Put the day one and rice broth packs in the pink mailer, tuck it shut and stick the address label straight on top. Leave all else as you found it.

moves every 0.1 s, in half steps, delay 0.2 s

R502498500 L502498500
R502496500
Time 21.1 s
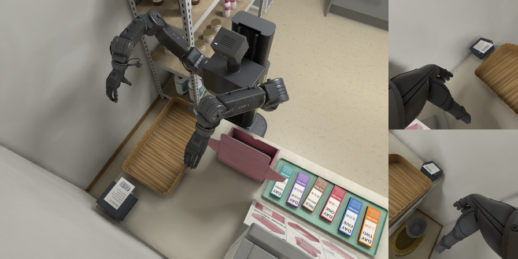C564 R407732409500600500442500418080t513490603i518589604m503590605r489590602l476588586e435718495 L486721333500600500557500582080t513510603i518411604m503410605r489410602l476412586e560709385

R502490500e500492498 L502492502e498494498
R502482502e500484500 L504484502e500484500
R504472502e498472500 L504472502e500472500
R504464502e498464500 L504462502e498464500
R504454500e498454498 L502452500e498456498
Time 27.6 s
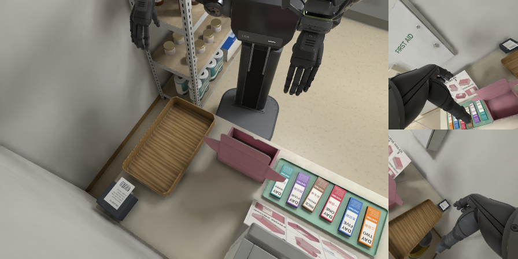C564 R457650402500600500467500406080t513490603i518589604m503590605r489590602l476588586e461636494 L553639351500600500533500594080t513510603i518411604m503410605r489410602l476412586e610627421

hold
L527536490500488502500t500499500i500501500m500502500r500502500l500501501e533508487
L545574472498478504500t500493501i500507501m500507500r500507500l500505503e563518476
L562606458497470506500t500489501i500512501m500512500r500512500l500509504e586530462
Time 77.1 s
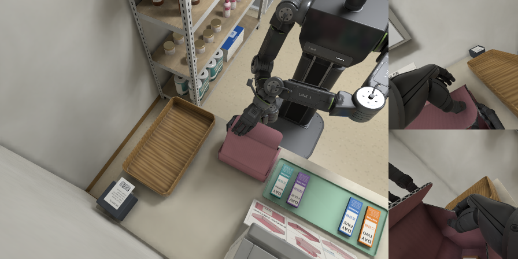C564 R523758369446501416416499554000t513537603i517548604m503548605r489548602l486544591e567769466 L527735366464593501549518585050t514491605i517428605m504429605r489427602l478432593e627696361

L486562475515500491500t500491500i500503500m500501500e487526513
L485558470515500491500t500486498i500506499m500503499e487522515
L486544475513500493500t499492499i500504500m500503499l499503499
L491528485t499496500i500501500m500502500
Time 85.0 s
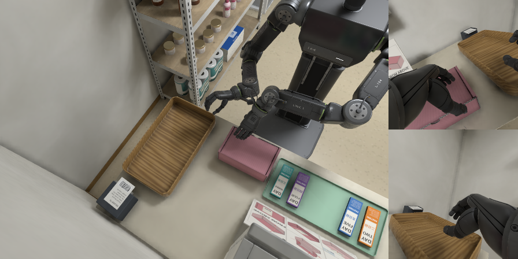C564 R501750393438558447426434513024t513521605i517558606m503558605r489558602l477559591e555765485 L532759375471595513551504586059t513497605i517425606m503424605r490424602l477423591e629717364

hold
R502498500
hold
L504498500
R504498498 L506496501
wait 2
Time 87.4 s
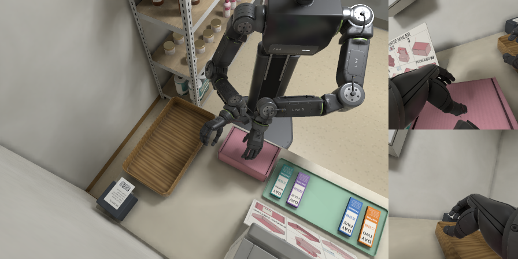C564 R500750349470558425429433476024t513521605i517558606m503558605r489558602l477559591e503765453 L535758348469595498504504600059t513497605i517425606m503424605r490424602l477423591e626716385

B503472538
B502482525
B501491511
hold
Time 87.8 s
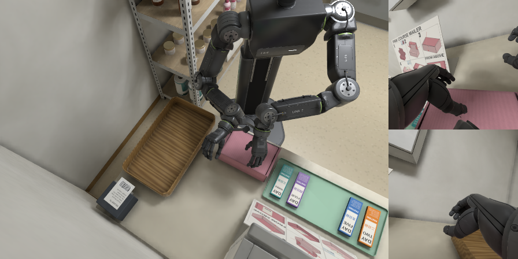C564 R503750337480559421433433467024t513521605i517558606m503558605r489558602l477559591e494765442 L538758341470595494491504600059t513497605i517425606m503424605r490424602l477423591e624716389

hold
hold
hold
hold
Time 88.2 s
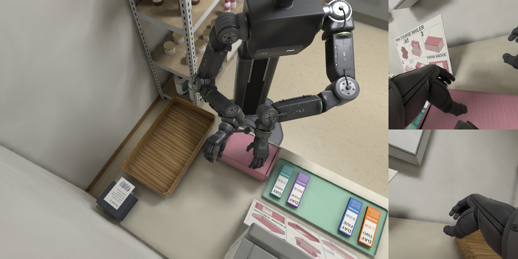C564 R504749336481558421434433466024t513521605i517558606m503558605r489558602l477559591e493765442 L539758340469595493490504599059t513497605i517425606m503424605r490424602l477423591e623716389

hold
hold
R462504498503500506500
R418510492507500511500
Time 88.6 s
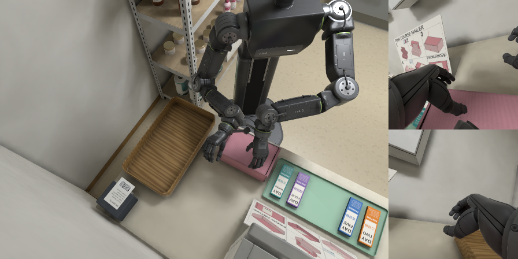C564 R503750336481558421434433466024t513521605i517558606m503558605r489558602l477559591e493765442 L539758340470595493490504599059t513497605i517425606m503424605r490424602l477423591e623716389

R383516489511500515500
R373518488513498515500
R372518490512498517500
R374516490512500517500
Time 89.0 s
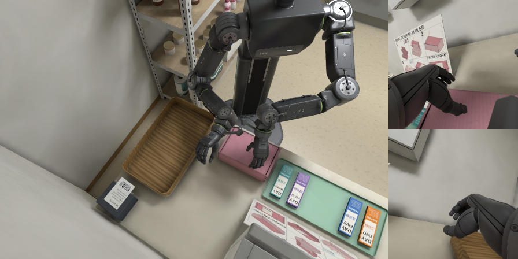C564 R490752335478560423438431463024t513521605i517558606m503558605r489558602l477559591e482760445 L539758340470595493490504599059t513497605i517425606m503424605r490424602l477423591e623716389

R374516490512500517500
R373516488512500517500
R373518488512500517500
R373518488512500517500
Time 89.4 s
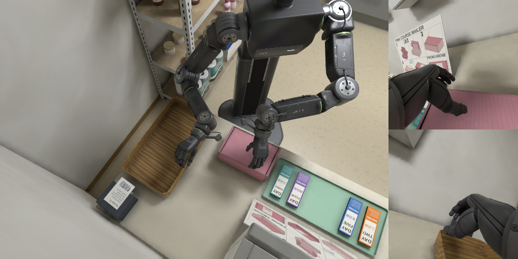C564 R469755333472564428445428458024t513521605i517558606m503558605r489558602l477559591e470752447 L539758340470595493490504599059t513497605i517425606m503424605r490424602l477423591e623716389

R372518490512500517500
R372518490512500517500
R372516490510500517500e475468484
R374516490510500517500e482474476
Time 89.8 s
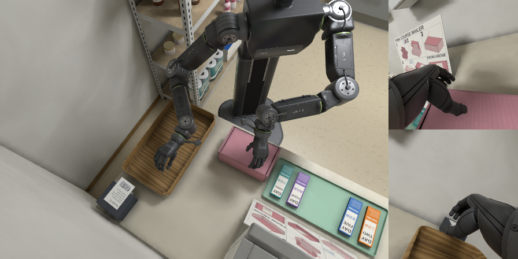C564 R447759330467566432452426452024t513521605i517558606m503558605r489558602l477559591e463744447 L539758340470595493490504599059t513497605i517425606m503424605r490424602l477423591e623716389

R374518490512500517500e489478469
R380516491513500515500
R416512494509500511500
R456506498
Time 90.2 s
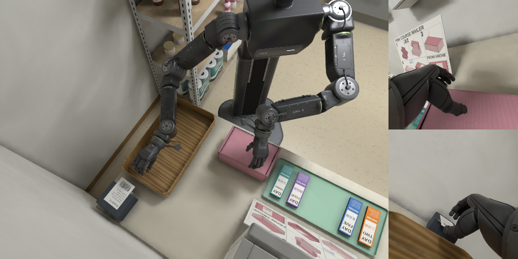C564 R428762329461566436459425448024t513521605i517558606m503558605r489558602l477559591e460741444 L539758340470595493490504599059t513497605i517425606m503424605r490424602l477423591e623716389

hold
hold
hold
hold
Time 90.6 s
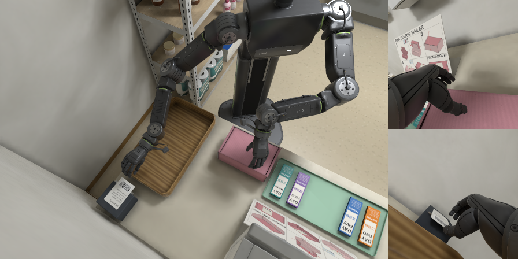C564 R417764328458567438462426445024t513521605i517558606m503558605r489558602l477559591e460739440 L539758340470595493490504599059t513497605i517425606m503424605r490424602l477423591e624716389

R491508491t500502500i501498500m500499501r501498500l500499500
R482518480500502500500
R475526471m500499500
R475526470t500502500i500498500m500498500r500498500l500498500
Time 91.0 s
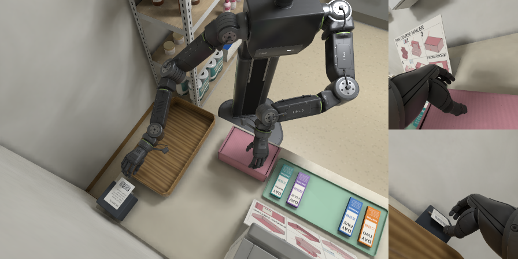C564 R416765326458567438462426445022t513522605i518556606m503557606r490557602l477559591e461740438 L539758340470595493490504599059t513497605i517425606m503424605r490424602l477423591e623716389

R477520472
R482512476
R489506485
R497500494
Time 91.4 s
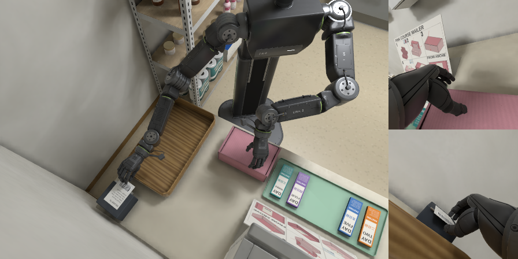C564 R412769321458567439462426445018t513524605i518555606m503555606r490555602l477557591e465743431 L539758340470595493490504599059t513497605i517425606m503424605r490424602l477423591e623716389

hold
Rt499503500i500496500m500496500r500497500l500498500
Rt499506500i500494500m500494500r500494500l500496500
Ri500494500m500494500l500496500
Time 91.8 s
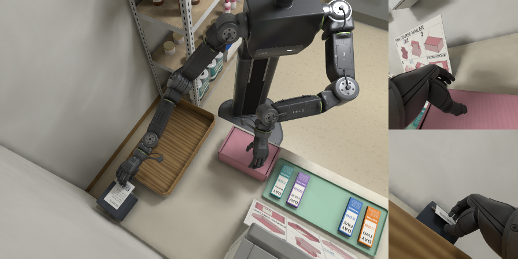C564 R410770320458567439462426445017t513524605i518554606m503554606r490555602l477556591e468743427 L539758340470595493490504599059t513497605i517425606m503424605r490424602l477423591e623716389

Rt500506500i500493500m500494500r500494500l500496500
Rt500506500i500493500m500494500r500494500l500496500
Rt500506499i500493499m500494499r500494500l500496500
Rt500504499i500496499m500498499r500493500l500494500
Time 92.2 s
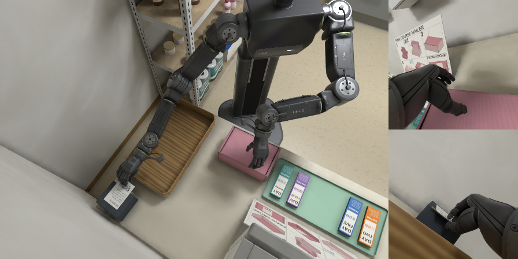C564 R410770320458567439462426445005t512530605i518547606m503548606r490548603l477552591e468743427 L539758340470595493490504599059t513497605i517425606m503424605r490424602l477423591e623716389

Rt501509496i499494497m501497497l500491500
Rt502515494i499492496m501496497r500497499
Rt502517493i499492496r500496498
Rr501495498
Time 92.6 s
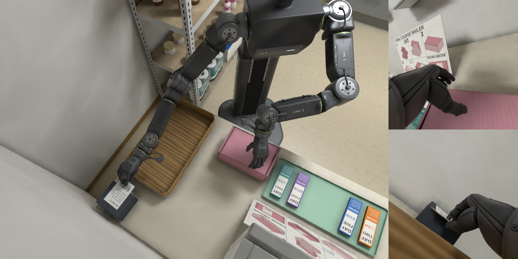C564 R410769320457567439462425445001t512532604i518545605m503546605r489543603l476543592e468743427 L539758340470595493490504599059t513497605i517425606m503424605r490424602l477423591e623716389

Rt502514495i499492497m500496499
Rt502513495r501494497
Rr501494497
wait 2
R505480509500500500500 L504496504500510498500t500497500i500502500m500505500r500505500l500505501
R511458515 L508494505498520498500
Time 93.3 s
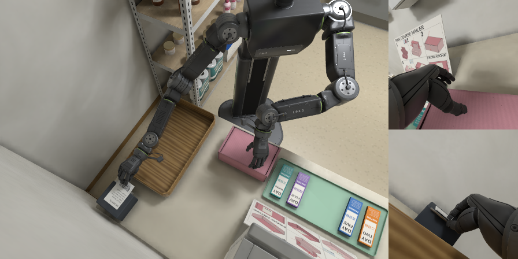C564 R410769320457566439462425445000t512534604i518545605m503546605r489543603l477541591e468743427 L539758340470595493490504599059t513497605i517425606m503424605r490424602l477423591e623716389

R529426531496500502500 L509490507498528496500t500497500m500505500r500505500l500506500
R556406545492498503500 L513488509498530498500t500497500i500502500m500505500r500505500l500504500
R586406550485496509500t501510497i499492497r500500501e462482583 L513488509498530496500t500497500m500505500r500505500l500504500
R606416550481496512500e489508575 L511492507500530498500t500497500m500505500r500505500l500505500
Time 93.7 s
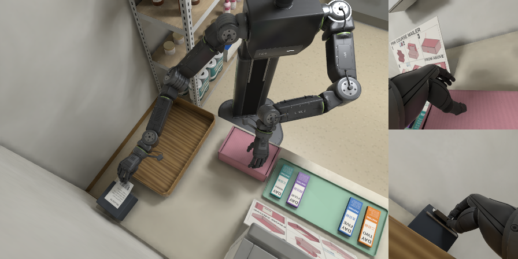C564 R411764321457566438462425446000t513536603i518544605m503545605r490539601l477541591e463740432 L539758340470595495498504600054t513494605i517427606m504429605r490428602l477428592e626716389

R620432549476496516500 L512494505500530496500t500496500i500502500m500505500r500505500
R626442550474496516500t501509496r500499500 L512494505500532496500t500496500m500505500r500505500l500504500
R632454553474496516500t501510496i500490496m500495498l500499500 L512492505498532496500t500496500m500505500r500505500l499505500
R634462553474496516500 L511490507498532498500t500496500i500502500m500506500r500505500
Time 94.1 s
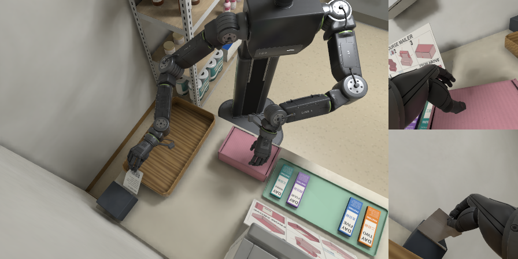C564 R427750329454557432468418452000t512536604i517544605m503545605r490539602l477541591e458739446 L541757342472596500516505599047t513491605i517428606m504435606r490434602l477434592e630714389

R638472553477496514500 L511490507498530498500t500495500i500503500m500506500r500505500l500504500
R638478551477496514500 L511490507498530496500t500495500m500506500r500505500l500505500
R640484551479496512500 L509490507498530496500t500495500i500504500m500506500r500505500l500505500
R640488549479498512500 L509492507500530496500t500495500i500505500m500506500r500505500l500505500e512482497
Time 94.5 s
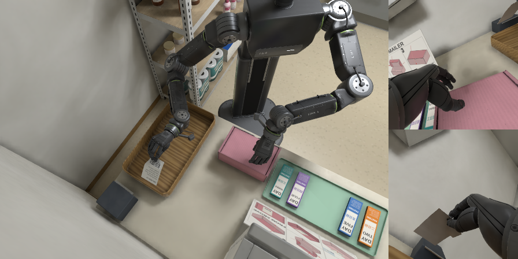C564 R451743338451542424477409464000t513536604i519544605m503544605r490538602l477540591e466748456 L543755343475597505536505593035t513485605i517431606m504442606r490441602l477439592e635712388

R640494549481498512500 L511490507500530496500t500495500i500506500m500506500r500505500l500505500
R640496547483498510500 L511490507500530496500t500495500i500507500m500505500r500505500l500505500
R642500547485496511500 L511490507498532496500t500494500i500508500r500505500l500505500
R642502546485496509500 L509490507498532498500t500494500i500508500r500504500
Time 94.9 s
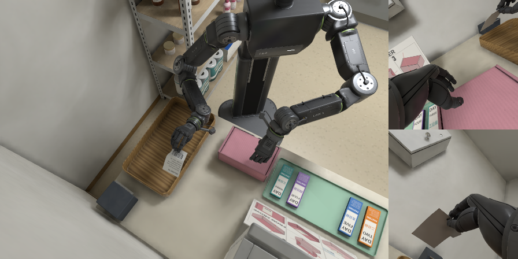C564 R471741345450532420483405473000t513536604i519544605m503545605r490538602l477540591e473755459 L544754343478597508549504587025t513480605i517436606m504449606r490446602l477445592e636710388

R642506546485496509500 L511492507498530498500t500494499i500508499
R643506544487498507500 L511492507498530498500t500494499i500508499
R643510542489498507500 L511492507498530496500t500498499i500504499m500501499
R643512540489498505500e579530495 L509492507500530496500t500495499i500503499m500502499
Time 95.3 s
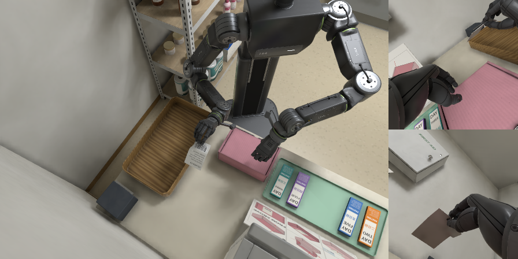C564 R497742353450522416488403481000t513536604i519544605m503545605r490538602l477540591e487764461 L546753344482598511566503575011t513473605i517447606m504452606r490452602l477450592e639708388

R643514538491498505500e579526491 L509492507500532496500t499500500i500502500m500500499
R645514536491498505500e581524490 L509492509500532496500t500499500i500501500m500501500
R645518534e587522488 L509492509498532496500t501493498i500504499m500502499
R638516529496498504500 L509492509498528496500t502486495i500507498m500504499
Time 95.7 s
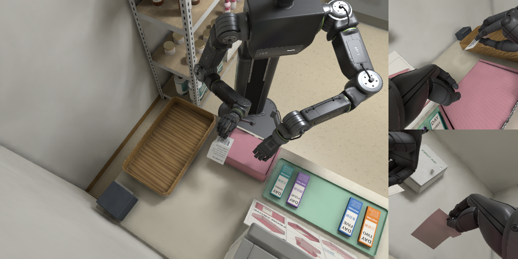C564 R517744359449517416491402485000t513536604i519544605m503545605r490538602l477540591e497767461 L548752345486598513577502564004t513469604i517451605m504453605r490452602l477450592e639708388

R600512521 L507492507498520498500t500501501i500500501m500499501
R557504511498498502500 Lt499502501i500499501m500499501
L500498502500504500500
Lt499503501m500499500
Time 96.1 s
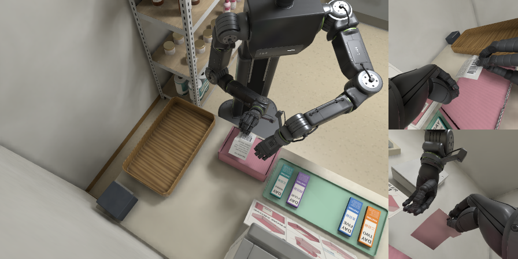C564 R540747364449514415493401488000t513536604i519544605m503545605r490538602l477540591e512771459 L549751346491599514587501550000t513464603i517453605m504454605r490452602l477450592e638708388

hold
Lm500499500
L502498502
R500502502
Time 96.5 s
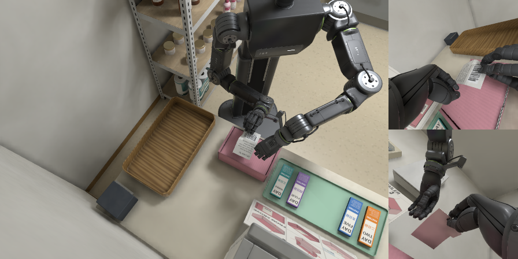C564 R542747364450514415493401488000t513536604i519544605m503545605r490538602l477540591e513771459 L549751346491598515587501549002t512468604i517453605m504453605r490452602l477450592e638708388

R500520504500500498500
R500538504502502496500
R501548506507502493500
R503546508513502489500
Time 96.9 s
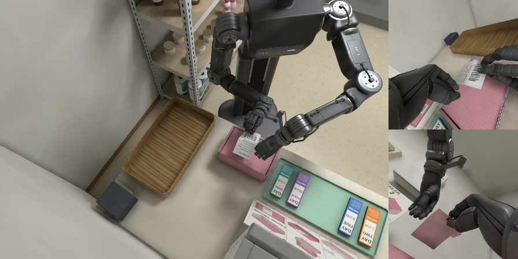C564 R542749364450514415493401488000t513536604i519544605m503545605r490538602l477540591e513771460 L549751346491598515587501549003t512468604i517453605m504453605r490452602l477450592e638708388

R505540511521502486500m501495497r500499499
R505534511526502484500
R505530511528500483500
R505528511528500485500
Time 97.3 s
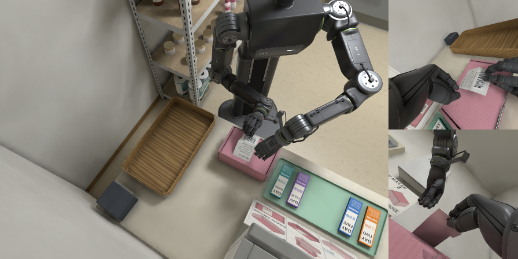C564 R542756365450522416487402482000t513536604i519544605m503545605r490538602l477540591e515771462 L549751346491598515587501549003t512468604i517453605m504453605r490452602l477450592e638708388

R503520508519500488500
hold
R502502504504500498500
hold
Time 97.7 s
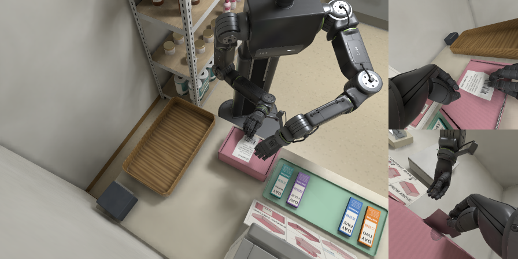C564 R543762366453539421478408467000t513536604i519543605m503544605r490537601l477540591e519770467 L549751346491598515587501549003t512468604i517453605m504453605r490452602l477450592e638708388

hold
hold
L470518515
Rt501508497i499493497m500496498 L441538529
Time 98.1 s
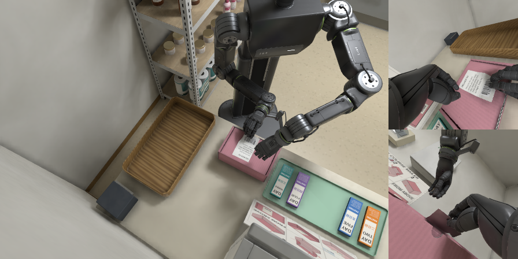C564 R543762366453540422478409466000t513536604i519543605m503544605r490537601l477540591e519770467 L549751346491598515587501549003t512468604i517453605m504453605r490452602l477450592e638708388

Rt500503499i499498499m500499499 L420556535
Rt500499500i500501500m500501500r500501500 L423560533e438524500
Rt500499500i500501500r500502500l500502500 L443556525
Rt500498500i500502500m500502500r500503500l500503500 L468548515
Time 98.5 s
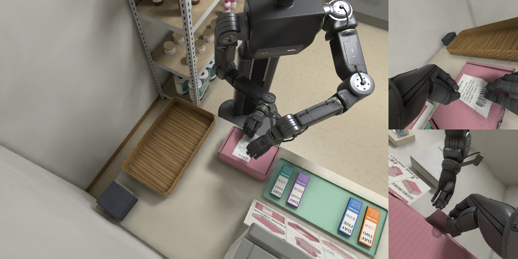C564 R543762366453540422478409466000t513535604i518544605m503545605r490538601l477540591e519770467 L539758350491598515587500549003t512469604i517453605m504453605r490452602l477450592e630711388

Rt500497500i500503500m500503500r500503500l500503500 L487542509
Rt500493500i500507500m500506500r500507500l500507500 L497538506
R503498506t500490500i500508500m500507500r500511501l499513501 L500526504
R505498511t500490500l500509500
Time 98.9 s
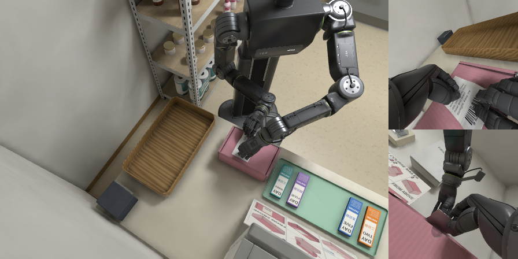C564 R543762366453540422478409466005t513530604i518548605m503548605r490541601l477544591e519770467 L534765352491598515587501549002t512469604i517453605m504454604r490452602l477450592e626715389

R509498515t500493500r500509501l500506500 Lm500498501
R510496517i499501500l501504500 L504516502m499497502
R512494519t500501499m500501500e499502506
R512494521 Lm499496502r499498501
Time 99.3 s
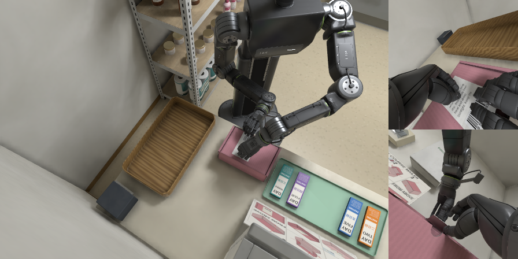C564 R543762367453540422478408466022t513519605i518554605m503554605r490553602l477554592e519770468 L534766352491599514587501549003t512469604i517453605m504455604r490453601l477450592e626715389

Rt499504499r500501500 Lt500499500m500495503r499497502
Rt499505499 Lm500493504r499495503
Rt499504500 Lm500493504r499494503
Lm500492504
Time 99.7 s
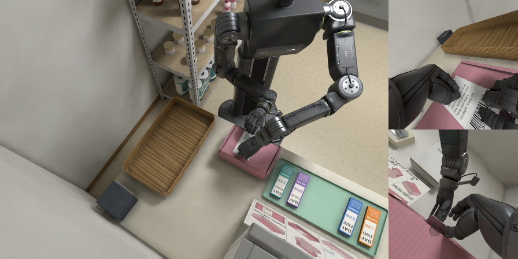C564 R545761370453540422478408466020t513522604i517554605m503554605r490554602l477556592e519770469 L535766353491599514587501549001t513468604i517453605m503456603r490455601l477450592e626715389

Lt499501501m500491505r499493503
Lm500490505
Lr499492503
Lm499489505r499492504
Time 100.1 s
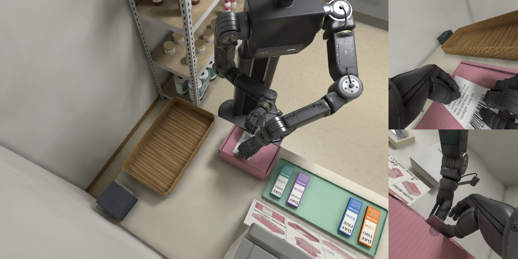C564 R545761370453540422478408466017t512524604i517554605m503554605r490555602l477556592e519770468 L535766353491599514587501549001t513467605i517453605m504455604r490454601l477450592e626715389

R496502498 Lt499503500r499491504
Lm499488505
Lm499487506r499490504
Lt499502500
Lm499486506r498490504
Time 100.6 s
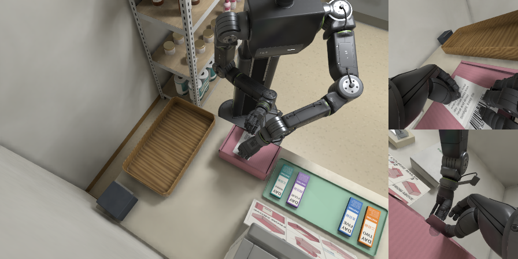C564 R545761370453540422478408466017t512524604i517554605m503554605r490555602l477556592e519770468 L535766352491599513587502549003t513470605i517453605m504455604r490454601l477450592e626715389

Lt499500500r498489504
Lt500499500m499486506
Lm499485506
R500500500 Lr499489504
R502500504 Lm499484506r499488504
R505500511
R507500513
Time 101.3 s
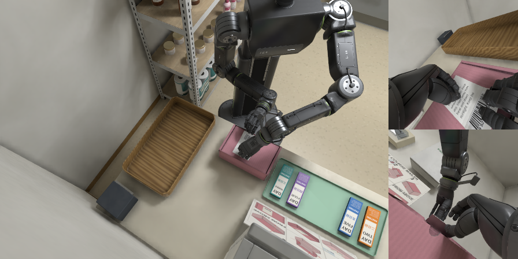C564 R545761370453540422478408466017t512524604i517554605m503554605r490555602l477556592e519770468 L535766353491599513587502549003t512469605i517453605m503454604r490453602l477450592e626715389

R505500511 Lm499484506r498488504
R501500506 Lm499484506
Lm499483506
Lr498488504
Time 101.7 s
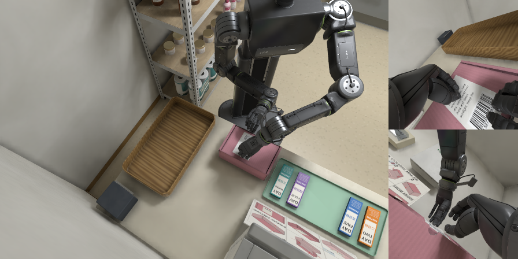C564 R546761373453540422478408466017t512524604i517554605m503554605r490555602l477556592e519770470 L535766353491599513587502549003t512469605i517453605m503454604r490453602l477450592e626715389

Lm499483507
hold
Lm499482507r498487504
hold
R496502496 Lr499488503
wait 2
R513512513 L502504498504502498500m499481506r499490503
R531524529500502500500e535492529 L506492499504504498500
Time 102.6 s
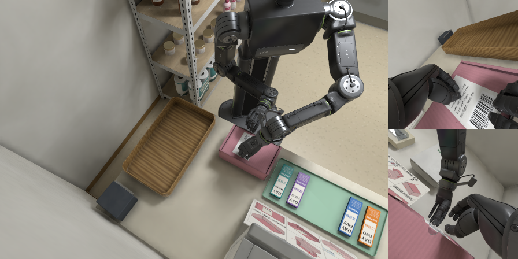C564 R546761373453540422478408466017t512524604i517554605m503554605r490555602l477556592e519770470 L535765353491599513587502549004t512469605i517453605m503453605r489450603l477450592e626715389

R545542538e545490532 L509492485
R547556537500502500500 L510496475r499496501
R532570523 L508506477r501507498
R512574505 L507512489500500500500m500496501r501510497
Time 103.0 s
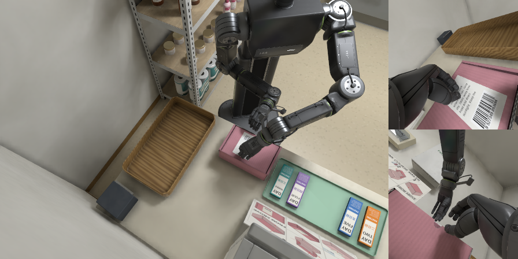C564 R551766377452540422478408466017t512524604i517554605m503554605r490555602l477556592e523769473 L536764351491599515588500548009t512469605i517453605m503443609r488441605l477450592e627714388

R492556483 L515516513m499499500r501509497
R481534470 L527516535m499501500
R485512472 L535516554m499505499r500502499
L540516564m500510499e560500506
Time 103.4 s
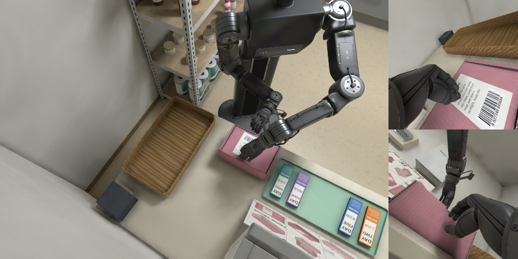C564 R553777376452540422478408467017t512524604i517554605m503554605r490555602l477556592e526769472 L538764351490599514588502548012t512469605i517453605m503436609r489451602l477450592e629715389

L542516568m500512498
Ri500503501 L542514566m501512498
Rm500501501 L540514564m501509498
Ri501504501 L535508559m501508498
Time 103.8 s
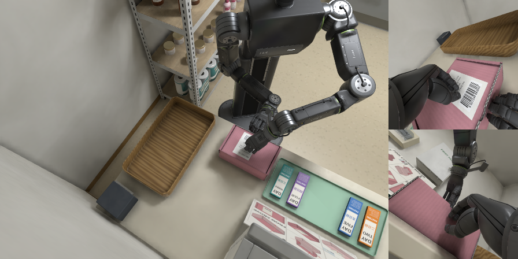C564 R552777375452540422478408467015t512524604i517552605m503553605r490555602l477556592e526770471 L544765361490599513588502548007t512469605i517453605m503447607r489452602l477450592e639715390

L505492531m500505499
Ri501505501 L471476493
L437472460
L421480444m500498500
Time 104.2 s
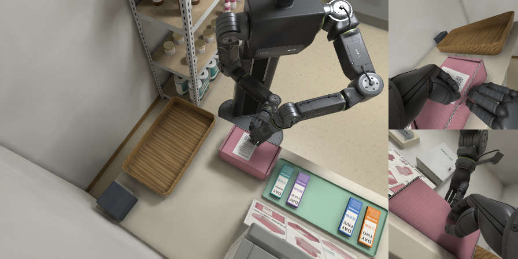C564 R552777374452540422478408466017t512524604i518554605m503554605r490555602l477556592e526770471 L546765366491599514588501548003t512469605i517453605m503455605r489452602l477450592e642715390

L419492440
L425500445
R500500502i499501500 L446514459m500499500
Ri499500500 L468524479e454504502
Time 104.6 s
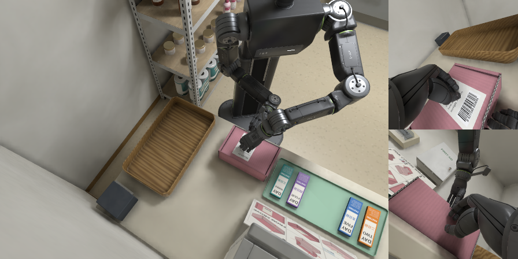C564 R552777374452540422478408466018t512524604i518556606m503554605r490555602l477556592e526770471 L534763357492598516588500548004t512469605i517453605m503453605r489452602l477450592e627714388

L497522508e498504502
L519512536
Ri500499500 L533506553
L538506562m500499501
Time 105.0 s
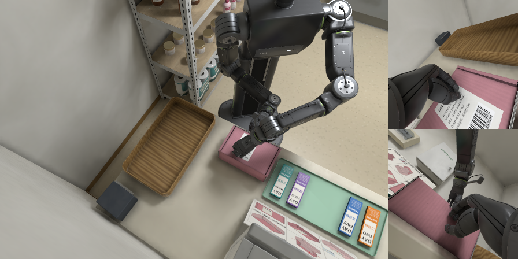C564 R552777374452540422478408466018t512524604i517555605m503554605r490555602l477556592e525769471 L530766356491599515588500548003t512469605i517453605m503453604r489452602l477450592e623714388

L540506564
L540506566m500498501
L538506566r500500501
L536506562
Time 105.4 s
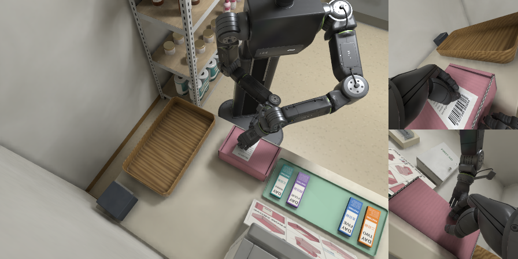C564 R552777374452540422478408466018t512524604i517555605m503554605r490555602l477556592e525769471 L536766365491599514588501548003t512469605i517453605m503453605r489452602l477450592e633715389

L528504545
L515504528m500499501
L507504513t501501500m500499501
hold
